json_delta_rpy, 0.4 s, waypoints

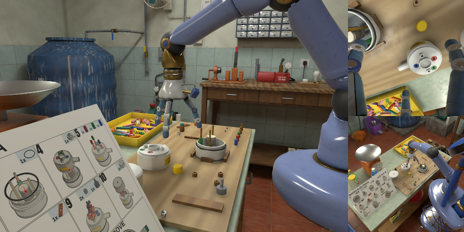R 513 179 136, -2 -1 -100, 62 78 -2, 142, tips 0 -83 147, 72 41 147, -72 41 147. Base. Camera 18 804 371, 60 -76 -25, -78 -62 1

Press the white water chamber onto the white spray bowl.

{"arm": {"position": {"x": 37.6, "y": 46.1, "z": -33.8}, "rotation": {"roll": 0.0, "pitch": -0.8, "yaw": 11.6}, "thumb": {"thumb_x": 0.0, "thumb_y": 1.3, "thumb_z": 0.0}, "index": {"index_x": -0.1, "index_y": -0.2, "index_z": 0.1}, "middle": {"middle_x": 0.1, "middle_y": -0.2, "middle_z": 0.1}}, "base": {"forward": 0.0, "left": 0.3, "turn_left": 0.0}}
